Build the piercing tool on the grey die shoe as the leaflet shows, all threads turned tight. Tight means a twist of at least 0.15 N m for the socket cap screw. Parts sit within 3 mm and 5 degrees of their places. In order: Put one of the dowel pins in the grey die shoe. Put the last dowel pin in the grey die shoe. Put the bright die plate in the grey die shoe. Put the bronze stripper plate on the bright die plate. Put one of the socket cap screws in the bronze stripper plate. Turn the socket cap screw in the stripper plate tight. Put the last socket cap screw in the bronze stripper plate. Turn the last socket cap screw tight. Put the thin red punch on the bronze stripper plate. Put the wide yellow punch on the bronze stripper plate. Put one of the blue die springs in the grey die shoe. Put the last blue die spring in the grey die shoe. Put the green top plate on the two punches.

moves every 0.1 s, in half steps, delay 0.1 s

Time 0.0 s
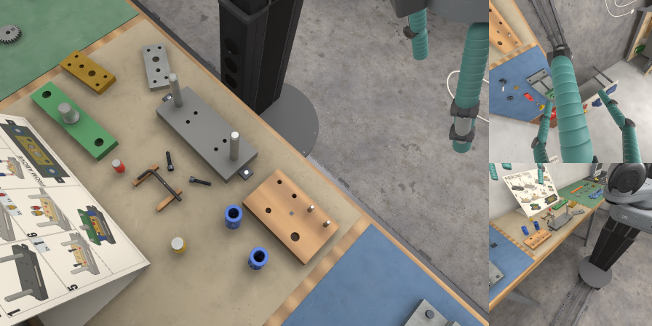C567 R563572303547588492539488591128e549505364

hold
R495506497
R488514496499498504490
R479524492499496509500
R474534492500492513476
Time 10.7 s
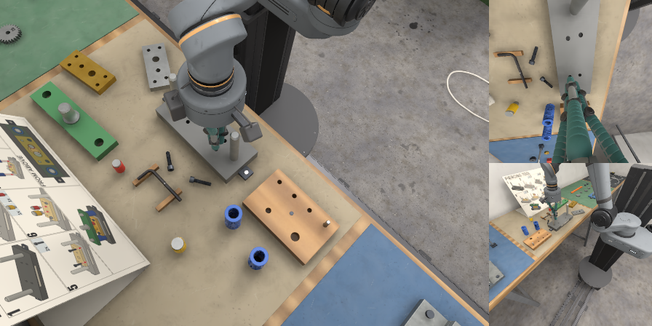C567 R493653326500600500511500599002e529550363

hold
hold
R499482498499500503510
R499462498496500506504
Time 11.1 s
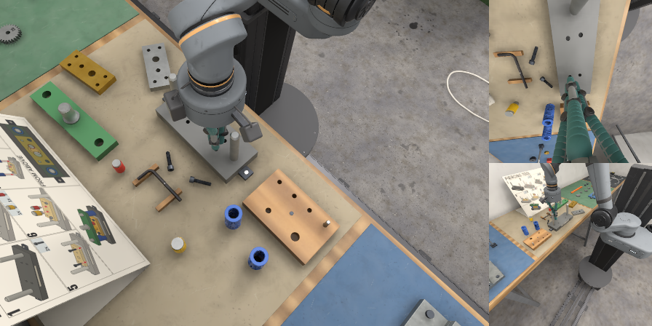C567 R493651326499600499511501599002e529550364

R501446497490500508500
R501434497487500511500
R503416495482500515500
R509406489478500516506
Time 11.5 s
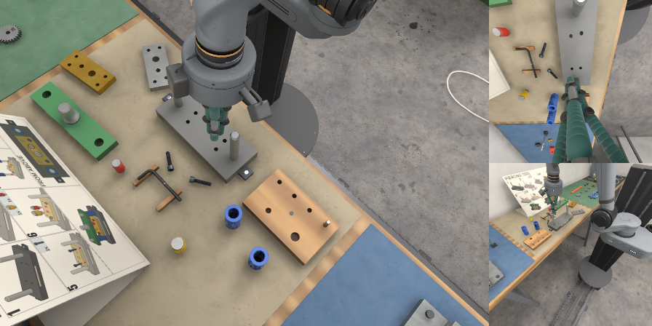C567 R493636325491599489510512599002e539545373

R523416480475500515500
R535436467475500513506
R554466453475500508500
R568494444478498505506
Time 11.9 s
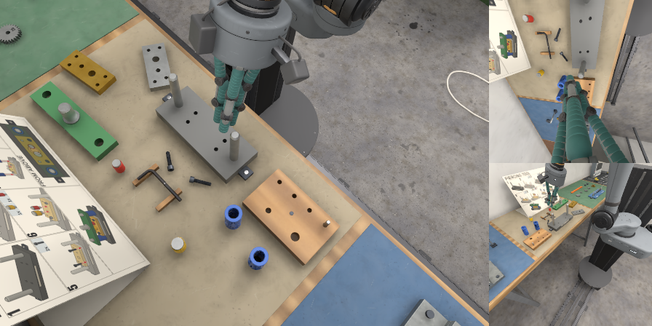C567 R501622318482594470508532594010e553543383

R575518441487498498500
R579534440494498494507
R582544441505498490500
R582548443516498486507
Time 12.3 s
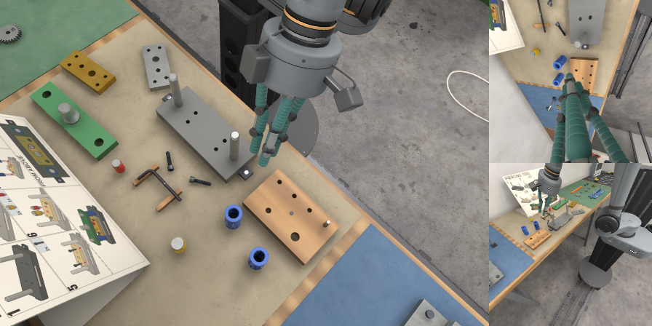C567 R518629305486593466508536593020e557544379

R579552444525500485500
R575554448529500486504
R572554451529498486500
R565550455526500489500
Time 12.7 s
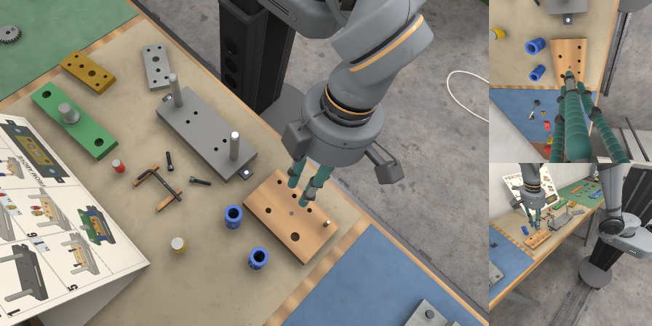C567 R535640294495599487511514598028e555550358

R555544463520500491500
R545538470515500493500
R527532480508500497500
R515526489504500499500
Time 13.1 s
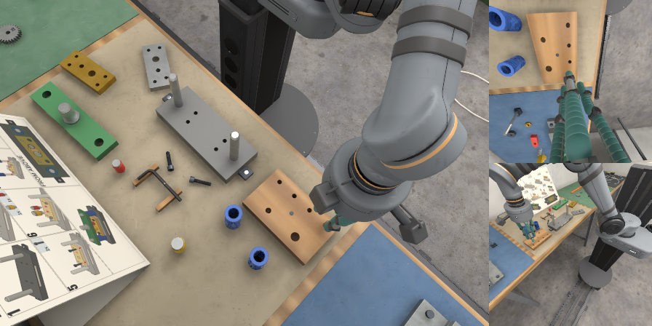C567 R545649287499600500511500599028e555559343

R507516496
hold
hold
hold
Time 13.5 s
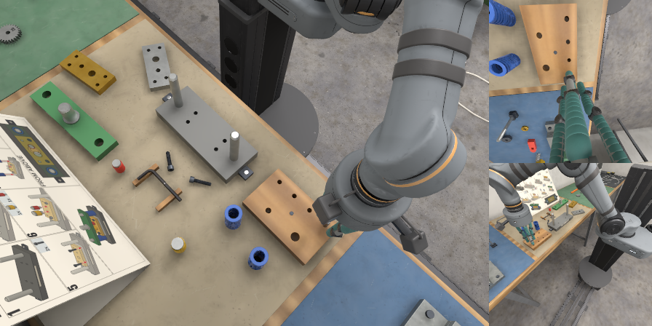C567 R546651287500600500511500599028e555560342

R500514500
R501528502
R501532502
R498526501
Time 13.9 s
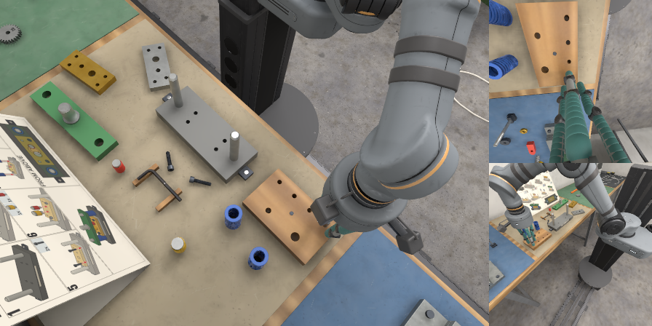C567 R546656287500600500511500599028e556561341

R498518501
R500510500
R500504500
hold
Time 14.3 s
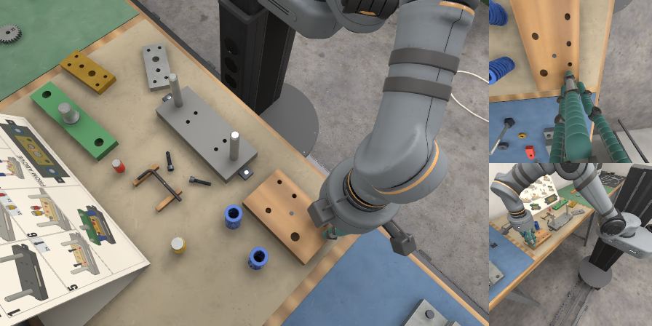C567 R546658287500600500511500599028e555562340

R500500500
R500500500500498500472
hold
hold
hold
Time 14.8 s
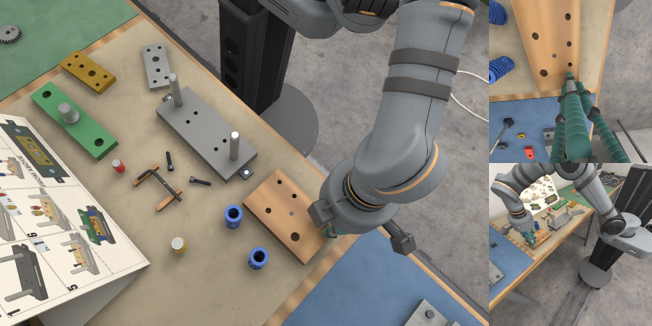C567 R546658287500600500511500599016e555562340

hold
hold
hold
hold
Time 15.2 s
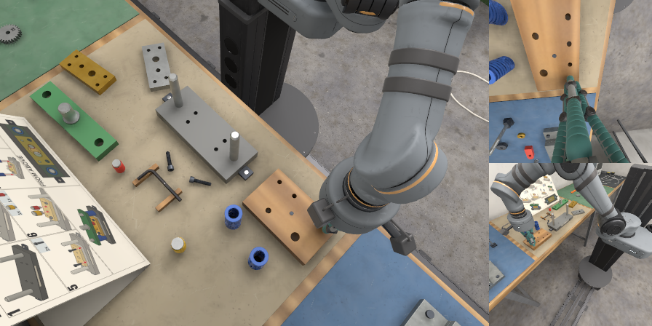C567 R546658287500600500511500599007e555562340

hold
hold
R500482500
R500464500
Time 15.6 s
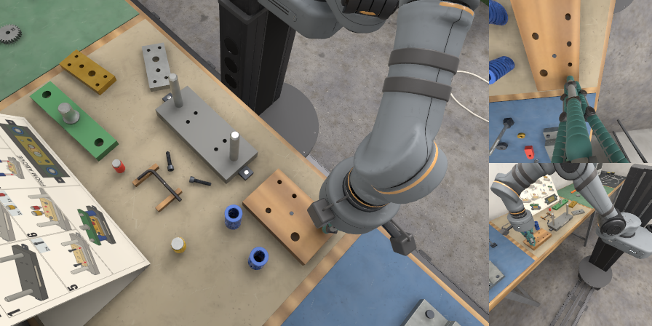C567 R546658287500600500511500599006e555562341

R498458507498500501500
R494464519496500501500
R484476547489500504500
R471486573480500509500
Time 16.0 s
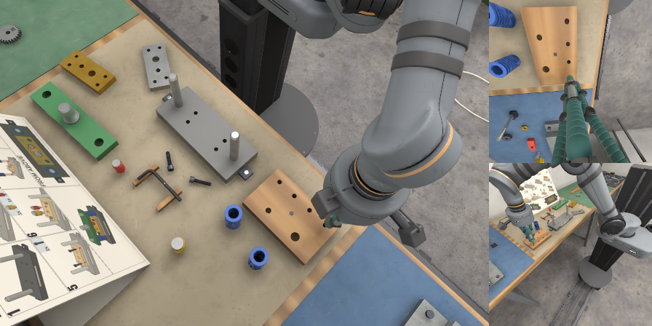C567 R544650290499600497510503599006e557555349

R463490584473502513500
R454490583472502518500e523454615
R444494580475500521500
R437496578478500522500
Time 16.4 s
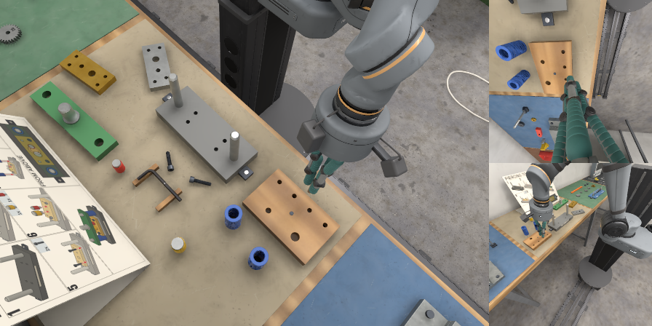C567 R535648307489596475509526596006e562545374

R432496575484502520500
R425498573493502517500e513494546
R418500569503502509500e501498516
R414500564514502504500e484500495
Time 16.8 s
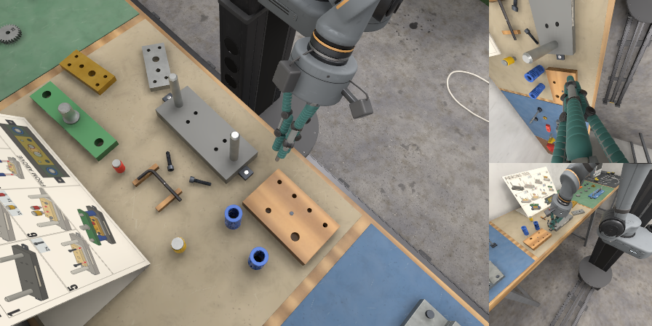C567 R520647323476591465506537593006e565543386

R411500557522502495500e456504475
R409502551527502487500
R407504543530502482500
R411506536528500478500
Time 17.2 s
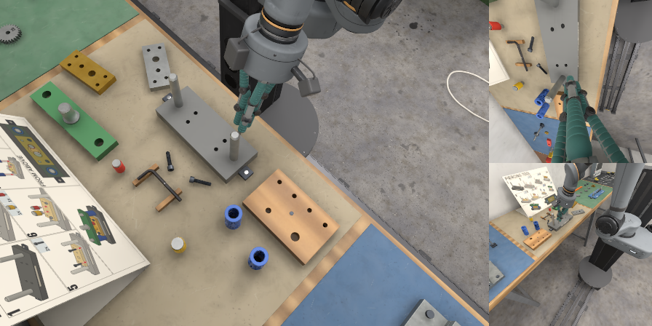C567 R501647335481596480509522597006e551544379

R418508527523500480500
R425510521517500482500
R437512513512500485500
R449516506508500491500
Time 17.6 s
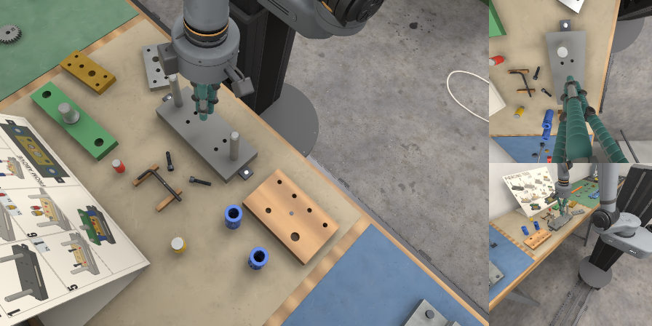C567 R484648341496600497511503599006e528549371

R472520503504500494500
R490520501
R497514499
hold
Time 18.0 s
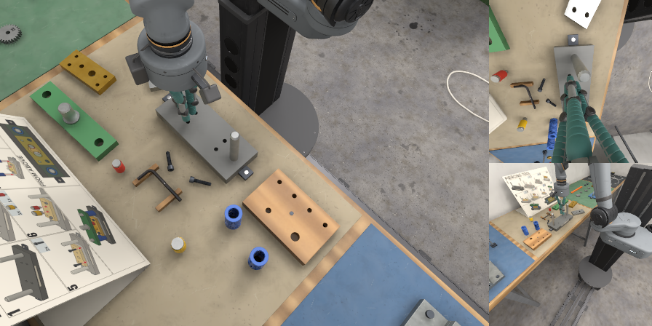C567 R478652341500600500511500599006e522551369

hold
hold
R501502502
R501504502
R499506503
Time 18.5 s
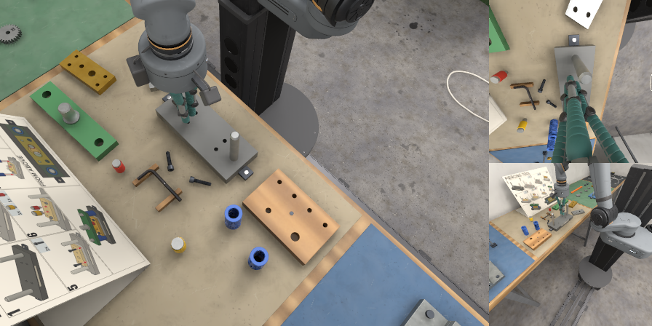C567 R478653341500600500511500599006e522551369

R498506501
R500510500
R500514500
R502516499
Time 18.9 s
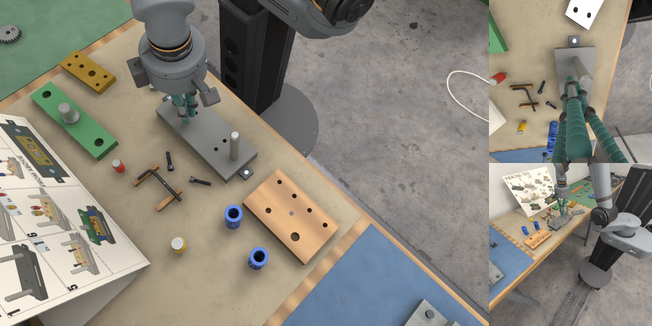C567 R478655342500600500511500599006e521552368

R502518499
R502520499
R500522500
R500522500
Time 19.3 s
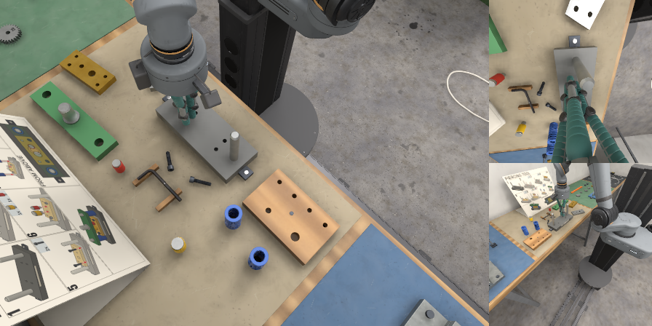C567 R478656342499600499511501599006e520552368

R500522500
R502520499
R502520499
R502520499
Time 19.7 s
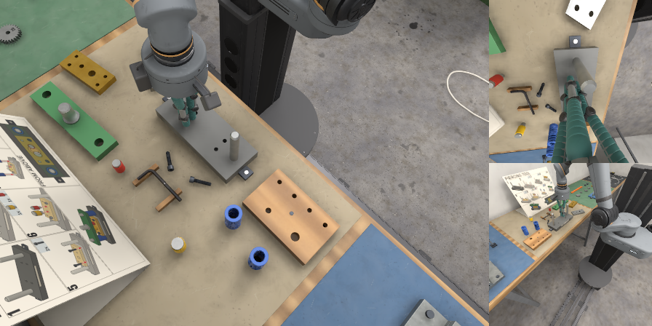C567 R478657342499600499511501599006e520552368

hold
hold
hold
R502508499
R502502499
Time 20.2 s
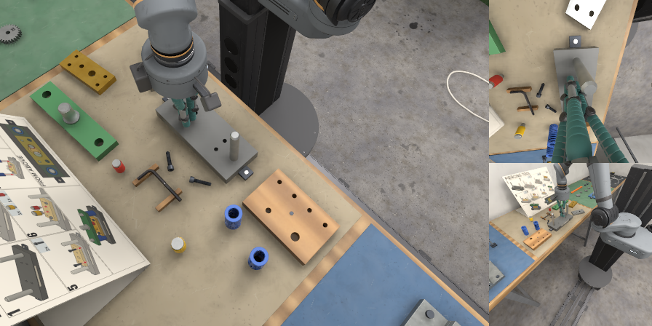C567 R478658342499600499511501599006e520553368

R502498499
R502494499
hold
hold
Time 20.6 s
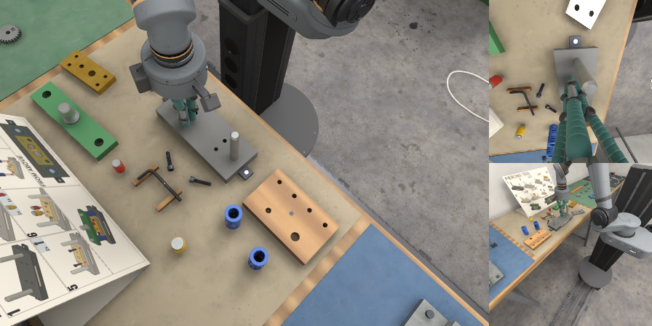C567 R478658342500600500511500599006e520553368

R502498499
R502500499500500500513
hold
hold
hold
